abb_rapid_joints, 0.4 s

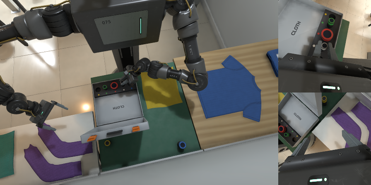R joints 113 86 -124 121 -51 6 -111, 415 -422 203, 29 41 -86, 82 -57 0, 110. L joints 56 15 -121 129 -4 -55 -118, 220 -66 69, 9 -70 -71, -99 -14 0, 20. Torso joints 809. Base. Camera 601 -17 1008, -29 5 -96, 20 98 -1
T_ROB_R: MoveAbsJ [112.7,86.3,-124.3,120.8,-51.1,6.4,-111.3], vmax, fine, tool0;
T_ROB_R: g_MoveTo 110.0;
T_ROB_L: MoveAbsJ [55.7,15.5,-121.2,129.3,-4.3,-55.3,-118.0], vmax, fine, tool0;
T_ROB_L: g_MoveTo 20.5;
Set_torso [809.0];
Set_base [0.0,0.0,0.0];

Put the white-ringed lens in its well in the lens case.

T_ROB_R: MoveAbsJ [112.8,86.3,-124.2,120.9,-51.3,6.4,-111.2], vmax, fine, tool0;
T_ROB_L: MoveAbsJ [54.5,16.1,-121.0,128.4,-3.2,-54.4,-120.2], vmax, fine, tool0;
T_ROB_L: g_MoveTo 12.8;
Set_base [0.1,0.0,0.0];
